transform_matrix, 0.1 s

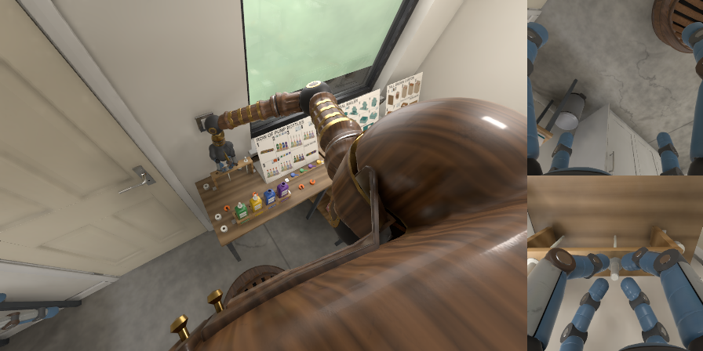R 707 -213 964, 0 0 -100, 77 64 0, 28, tips 0 -23 179, 24 0 179, 0 25 179, -26 0 179. L 366 515 1193, 0 0 -100, 0 -100 0, 195, tips 0 110 179, 110 0 179, 0 -110 179, -110 0 179. Base. Head -35 55. Camera 95 -39 1736, 47 -33 -82, -57 -82 0
right matrix: -0.638 0.770 0.004 0.707 0.770 0.638 -0.005 -0.213 -0.006 0.000 -1.000 0.964; gripper: 0.028; thumb: 0.000 -0.023 0.179; index: 0.024 0.000 0.179; middle: 0.000 0.025 0.179; ring: -0.026 0.000 0.179
left matrix: 1.000 0.000 -0.001 0.366 0.000 -1.000 -0.002 0.515 -0.001 0.002 -1.000 1.193; gripper: 0.195; thumb: 0.000 0.110 0.179; index: 0.110 0.000 0.179; middle: 0.000 -0.110 0.179; ring: -0.110 0.000 0.179
base: 0.000 0.000 0.000
head: -0.607 0.963

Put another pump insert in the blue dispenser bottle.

right matrix: -0.638 0.770 0.005 0.707 0.770 0.638 -0.005 -0.214 -0.007 0.001 -1.000 0.961; gripper: 0.020; thumb: 0.000 -0.018 0.179; index: 0.018 0.000 0.179; middle: 0.000 0.020 0.179; ring: -0.021 0.000 0.179
left matrix: 1.000 0.001 -0.001 0.366 0.001 -1.000 -0.002 0.515 -0.001 0.002 -1.000 1.193
